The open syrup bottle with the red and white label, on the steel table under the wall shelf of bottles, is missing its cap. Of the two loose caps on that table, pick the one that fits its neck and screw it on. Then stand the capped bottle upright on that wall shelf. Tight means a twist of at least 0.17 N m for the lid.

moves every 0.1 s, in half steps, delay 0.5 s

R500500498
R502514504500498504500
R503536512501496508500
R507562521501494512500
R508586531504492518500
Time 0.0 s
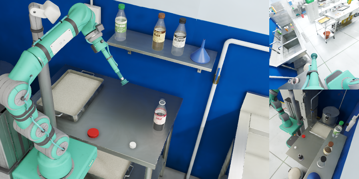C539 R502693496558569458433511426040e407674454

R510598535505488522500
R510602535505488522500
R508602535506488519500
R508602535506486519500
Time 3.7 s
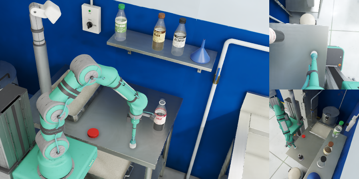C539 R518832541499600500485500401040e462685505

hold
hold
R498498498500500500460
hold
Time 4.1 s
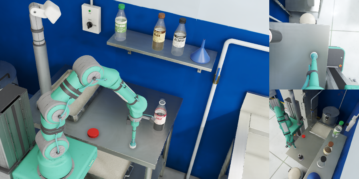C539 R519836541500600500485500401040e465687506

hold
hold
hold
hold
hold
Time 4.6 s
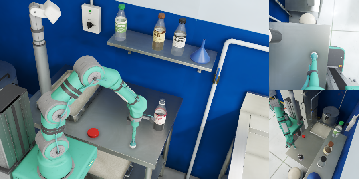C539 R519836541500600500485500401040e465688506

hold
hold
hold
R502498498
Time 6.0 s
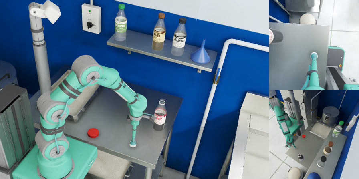C539 R519832541500600500485500401000e464687506

R529402525
R529402525
R532404528
R536410534
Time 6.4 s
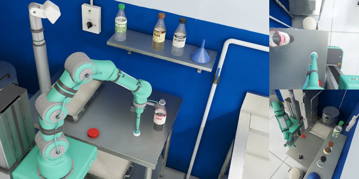C539 R524813546500600500485500401000e458681502

R545420541
R559442553
R568468564
R571490568
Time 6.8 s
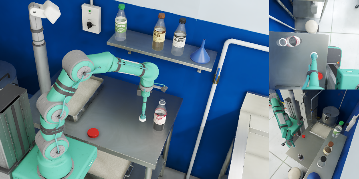C539 R530790552500600500485500401000e456678502

R568502564
R559506551
R543504539
R525502521
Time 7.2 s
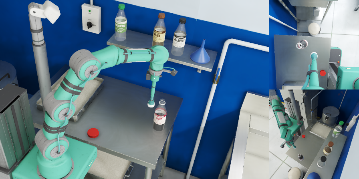C539 R541775562499600500485499401000e462681507

R509500507
hold
hold
R500516500
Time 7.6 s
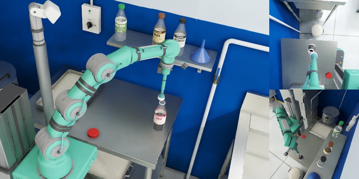C539 R555775576499600499485499401000e477692519

R500530500
R500530500
R500522500
R500522498
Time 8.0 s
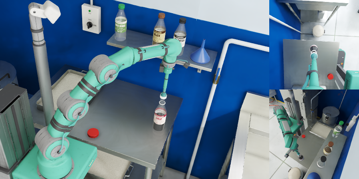C539 R557775578500600500485500401000e479695521

R502526498
R502526498
R500526498500504500500
R498532496496534502500
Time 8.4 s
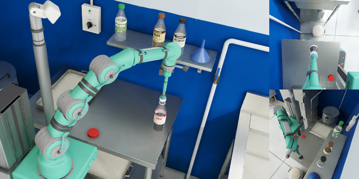C539 R556781578500600500485500401000e480696521

R497534494495564505500
R498534496497576504500
R496534497497580504500
R496534497497580504500
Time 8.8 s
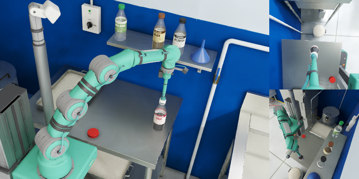C539 R557784578501600502485502401000e480695521

R496536499497580506500
R496536497497580506500
R498536496497580506500
R498538498499580506500
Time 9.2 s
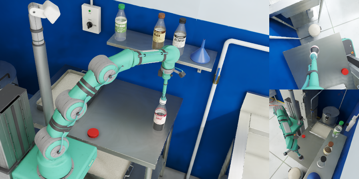C539 R557784578502600502442503419000e479695520

R498538498501580508500
R498538496501580508500
R498538496499582506500
R496538497499582506500
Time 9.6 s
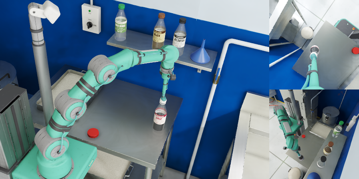C539 R557785578503600501406503467000e479695521

R498540496501580506500
R500540496501580506500
R500540496501580506500
R500540496500580504500
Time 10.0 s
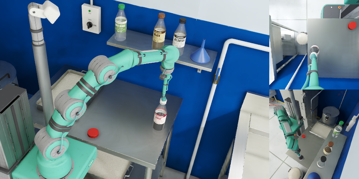C539 R557785578503600500404502526000e479696521

R499540494502580504500
R499540494502580504500
R501542494500580504500
R501542494500580504500
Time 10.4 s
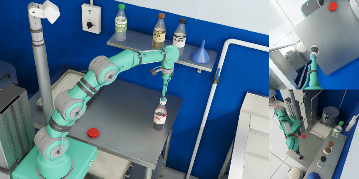C539 R557785579502600500436502577000e479697522

R499542494500582502500
R499542494500582502500
R499542494500580502500
R499544492500580502500
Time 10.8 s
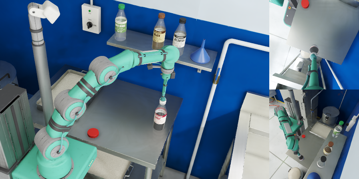C539 R557786579501600500491500600000e480697522

R499544492500580500500
R499544494498580500500
R497542494498580502500
R497542494498580502500
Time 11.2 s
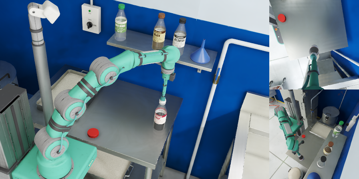C539 R557786579501600500550500587000e480698522

R497544492498582500500
R495544493498584500500
R495544493496586502500
R495546495496588502500
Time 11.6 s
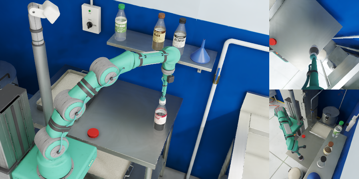C539 R557787579500600501590499543000e480699522

R497544494496590500500
R495546495494588501500
R495546495494586503500
R494548497494582503500
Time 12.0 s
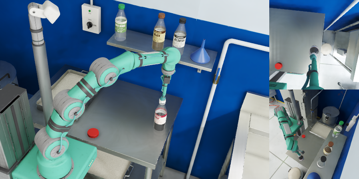C539 R557787578501600502598500482000e480699521

R494548497492556503500
R494546497493522505500
hold
hold
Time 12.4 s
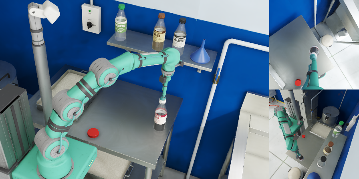C539 R557787578501600503566501425000e480699520

R496536497495500505530
R498522498
R500508500
R502494502
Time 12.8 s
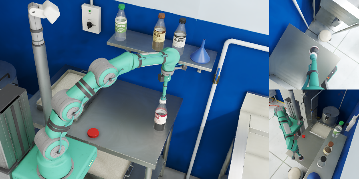C539 R557787578502600503538502408000e479699520

R504478500
R506468497494494499500
R504478498494466499500
R500490498496436499500
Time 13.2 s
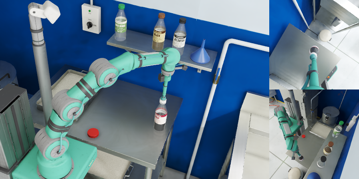C539 R557787579501600503538502408000e480699520

R498492498500424498500
R498492498500422500500
R498494498500420500500
R498496498500420500500
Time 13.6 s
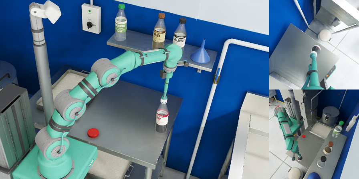C539 R559783579500600501543501410040e481700521

R498494498500420498500
R500496498500424498500
R498496498500452500500
R498496498500484500500
